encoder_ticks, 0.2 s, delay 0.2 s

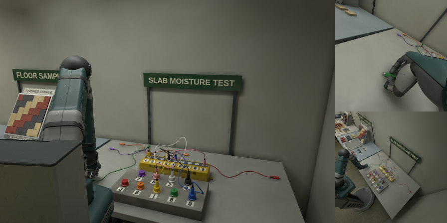R joints -15 43 135 -38 28, 482 146 4, 4 30 -95, 99 -11 0, 3, tips 17 33 107, 18 58 109, 6 44 67. Torso joints 692. Base. Camera -420 -315 597, 96 9 -25, 9 -100 0
1874,2533,3582,1615,2364,3,17,33,107,18,58,109,6,44,67,692,0,0,2048

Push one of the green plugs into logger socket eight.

1881,2626,3620,1359,2647,0,18,36,105,19,53,106,6,44,67,692,0,0,2048
